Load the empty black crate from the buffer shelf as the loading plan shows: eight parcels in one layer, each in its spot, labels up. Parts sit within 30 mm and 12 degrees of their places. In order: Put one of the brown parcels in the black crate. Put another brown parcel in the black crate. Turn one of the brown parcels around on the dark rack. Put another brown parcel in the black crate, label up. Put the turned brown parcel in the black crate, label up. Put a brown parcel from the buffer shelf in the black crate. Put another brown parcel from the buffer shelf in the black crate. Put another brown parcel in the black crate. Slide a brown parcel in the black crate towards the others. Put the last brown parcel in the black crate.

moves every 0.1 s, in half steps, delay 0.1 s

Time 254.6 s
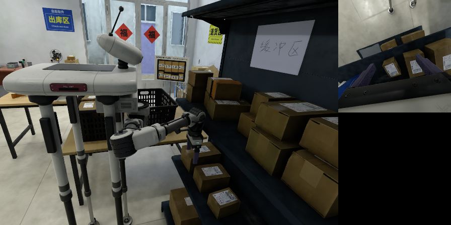C523 R538640442500600500483500599110e463593391

hold
R488500497
R471500491
R454500486
R442500483
R444500483e433508505
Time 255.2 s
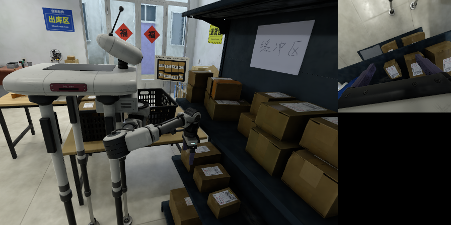C523 R529640439500600500483500599110e453596391

R454500488
R471500493
R488500497
hold
hold
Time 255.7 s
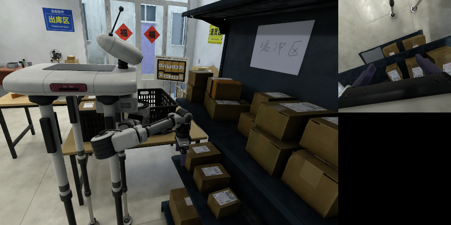C523 R522640437500600500483500598110e445597392

R500498500
R500488500e500488500
R500472500e500472500
R500458500e500460500
R500450500e502456500
R500454500e502458500
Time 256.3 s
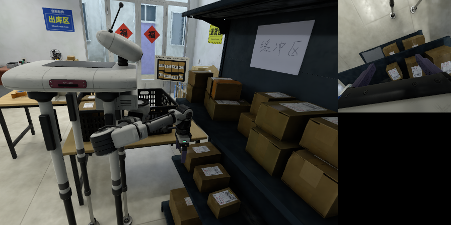C523 R522633437500600500483500599110e445589392

R500460500e500460500
R500462500e500462500
R500468500e500464500
R500484500e498474500
hold
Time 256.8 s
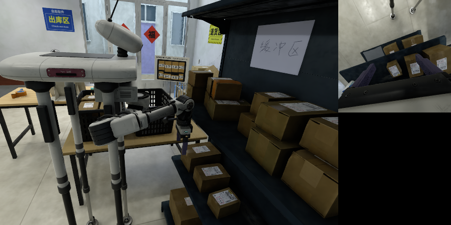C523 R523623437500600500483500598110e445580392

R500500500
hold
hold
hold
B499499501
B497496504
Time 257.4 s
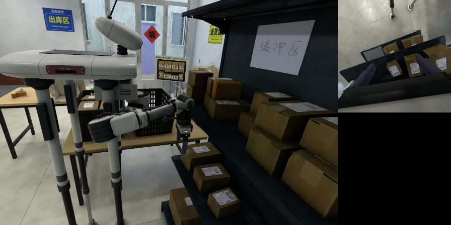C523 R522623437500600500483500598110e445580392

B493493508
B490490511
B487487515
B485484518
B482481521
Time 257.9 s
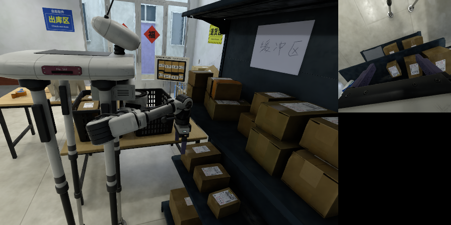C523 R520623436500600500480500598110e444580389

B479478524
B476475528
B474473531
B472470533
B470467536
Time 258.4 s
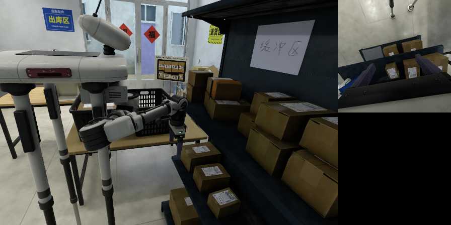C523 R513623433500600500469500595110e442580376

B468465539
B466463541
B465461543
B463459545
B462458546
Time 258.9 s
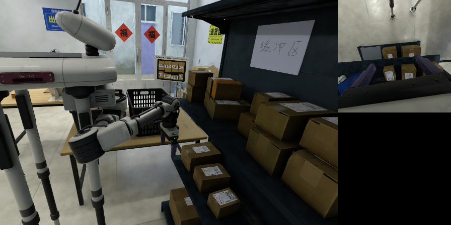C523 R504623427500600500455500589110e443580360

B460456548
B459455549
B458454551
B458453551
B458452552
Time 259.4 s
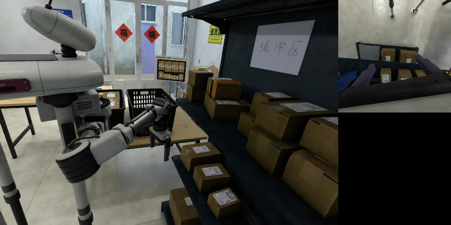C523 R493623418500600500439500579110e446580341

B457452552
B457452552
B457453552
B457453552
B458453552
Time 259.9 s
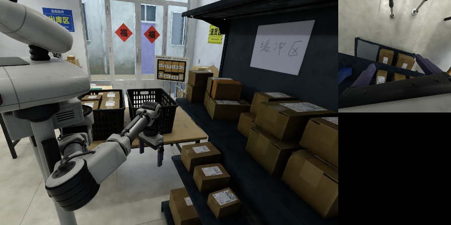C523 R485623407500600500425500566110e453580321

B459454551
B459455549
B460456548
B461457547
B463459545
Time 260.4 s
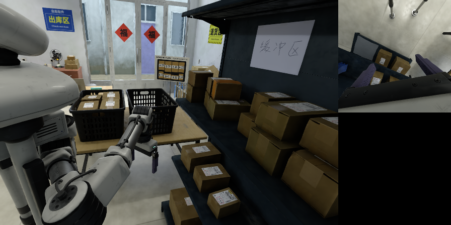C523 R479623396500600500415500552110e461580308

B465461543
B466463541
B468465538
B470468536
B472470533
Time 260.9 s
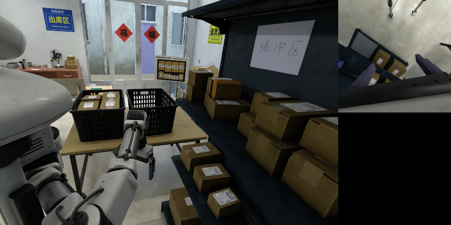C523 R476623384500600500407500537110e474580293

B474473531
B477475528
B479478524
B482481521
B485484518
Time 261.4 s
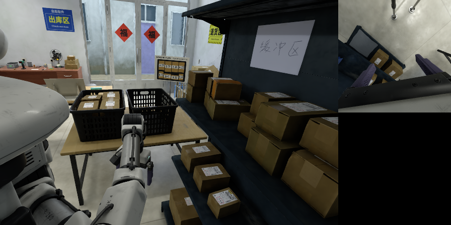C523 R475623376500600500404500527110e482580286

B487487515
B490490511
B493493508
B497496504
hold
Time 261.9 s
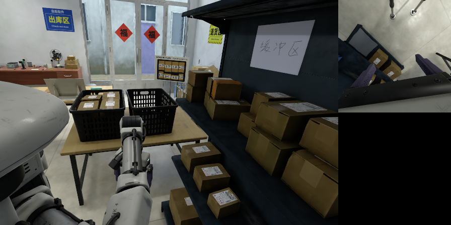C523 R474623373500600500403500523110e485580284

hold
hold
hold
hold
hold
R501498506502500500500
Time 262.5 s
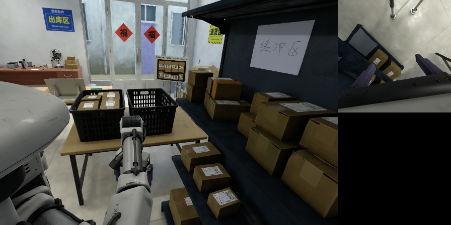C523 R474623373500600500403500523110e485580284

R500494516506498499500
R500490529511496498500
R499484541513494497500
R499478551517492498500
R496472565523490499500
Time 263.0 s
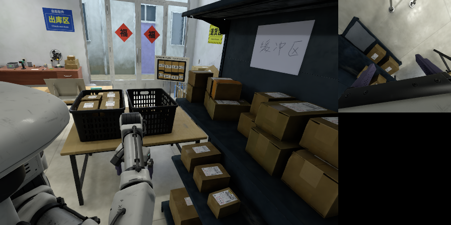C523 R474620382501599510402499518110e488581288

R494464574529490498500
R489454586533488497500
R483446593537486498500
R478436600541484501500e524516550
R472422604545482502500
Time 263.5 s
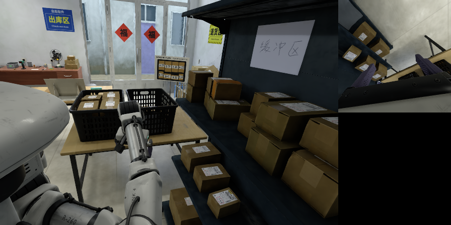C523 R470606405498592540400496505110e495585300

R464408607549480503500
R456394605552480506500
R449380601556480508500
R444366594557478509500
R440352585560476514500
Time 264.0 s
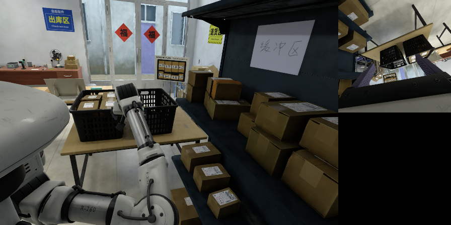C523 R457576432482563576402492483110e500590319

R439340572564476516500
R442330557565478521500e504538601
R449324538566478525500e496542608
R458322521567478529500e488542606
R474322506566478533500e483544605
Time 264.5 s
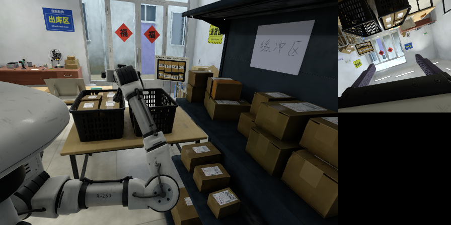C523 R443531445457506590410489458110e501599346

R492328492565480537500e474544607
R513338480565482541500e466548607
R534352475562484545500e456544607
R557372476559486548500e445546607
R574392482556488552500e438542603
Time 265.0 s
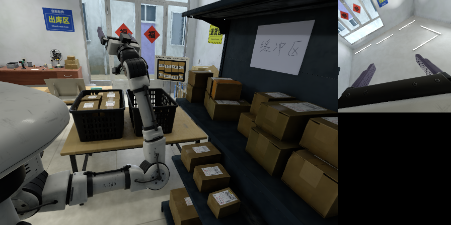C523 R448490441455442567423487437110e490609374

R584416490551490555500e431536599
R585436503547490556500e423530595
R580454518543492555500e416524592
R569470532539494554500e408512590
R552484540537494553500
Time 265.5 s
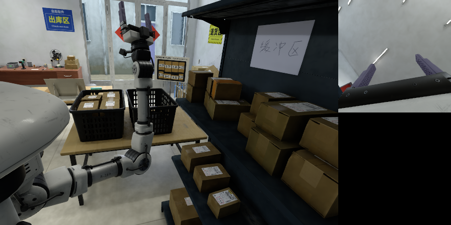C523 R468474442485408536436481425110e475615394

R537494547535494553500
R522500548531494552500
R514504540529496554500
R514506522530498558500
R526504496533498563500e388452551
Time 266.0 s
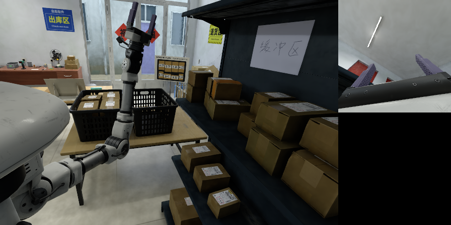C523 R476473454536407506452476415110e443611416

R544508469534498569500e397436540
R565518447533498579500e401420531
R581538440532494585500
R584558447528490586500
R576576464520484584500
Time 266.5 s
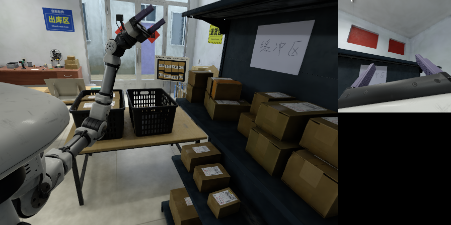C523 R494481442588455488475474407110e418591423

R559588485515480581500e422406493
R538596506511476578500e432412485
R514600522506472573500e443418481
R494598536503468568500
R476590544500466564500
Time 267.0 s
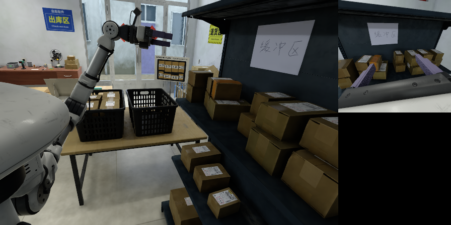C523 R502504444598516507511476404110e404574421

R459582546497466557500
R449572546497466551500
R443562545498466547500
R440552540497468540500e471450473
R439542533496470534500
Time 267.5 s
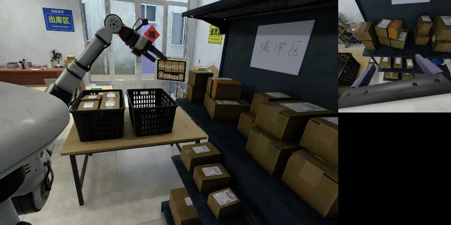C523 R488526457570562535552489416110e392556412

R442534528496474528500
R450526524497478524500
R459520519498480520500
R467512511499486514500
R478508507498492508500
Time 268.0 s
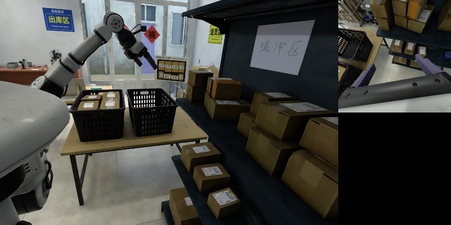C523 R476532463549575545569498427110e389551409

R489504504499496504500
R498502502500498502500
hold
hold
hold
R520500482500506500500
